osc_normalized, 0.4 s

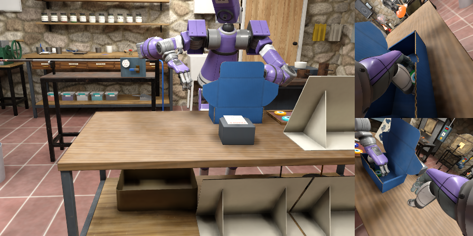R 505 -282 153, -2 19 -98, 89 46 7, 24, tips 15 27 125, 21 66 125, 4 66 125, -12 67 122. L 525 -33 19, 6 2 -100, -35 94 -1, 52, tips 16 -14 124, 24 -81 125, 6 -80 125, -10 -42 56. Base. Camera 1886 -407 416, -96 6 -29, 6 100 1

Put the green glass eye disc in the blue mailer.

[0.000, 0.000, 0.000, 0.000, 0.000, 0.000, 0.49, 0.000, 0.000, 0.000, 0.000, 0.000, 0.000, 0.000, 0.000, 0.000, 0.000, 0.000, 0.000, 0.000, -0.001, 0.004, 0.000, 0.000, 0.000, -0.09, -0.008, 0.101, 0.013, 0.007, -0.065, 0.007, 0.000, -0.040, 0.007, 0.000, 0.000, 0.000, 0.000, 0.000, 0.000]
